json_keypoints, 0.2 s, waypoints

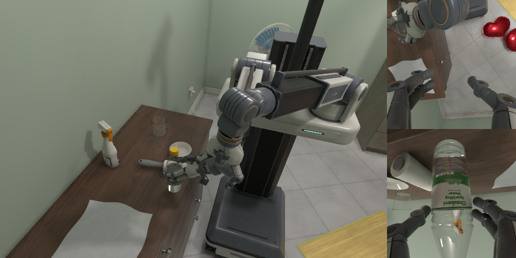R 434 -387 115, -16 -83 -53, 98 -19 0, 72, tips 0 -45 146, 12 45 147, -12 43 147. L 600 -199 311, -1 -9 -100, 26 96 -9, 56, tips 0 37 145, 12 -36 146, -12 -36 146. Camera 1055 -156 832, -76 -20 -62, -29 96 5
{"right": {"points": [453.4, -286.7, 178.4, 389.3, -378.3, 115.3, 479.2, -395.4, 115.0], "thumb": [0.0, -45.0, 145.5], "index": [11.5, 44.6, 146.8], "middle": [-11.5, 42.7, 146.7]}, "left": {"points": [600.8, -187.6, 430.0, 609.4, -162.2, 307.1, 589.8, -235.1, 314.0], "thumb": [0.0, 36.8, 145.2], "index": [11.5, -36.1, 146.5], "middle": [-11.5, -36.1, 146.5]}}

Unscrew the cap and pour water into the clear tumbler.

{"right": {"points": [453.8, -283.8, 161.4, 377.1, -382.3, 115.2, 490.4, -403.1, 115.1], "thumb": [0.0, -56.7, 145.4], "index": [11.5, 55.8, 146.6], "middle": [-11.5, 55.6, 146.5]}, "left": {"points": [581.5, -220.5, 428.2, 595.3, -194.6, 305.8, 563.9, -263.6, 311.2], "thumb": [0.0, 37.1, 145.2], "index": [11.5, -36.0, 146.0], "middle": [-11.5, -36.0, 146.0]}}
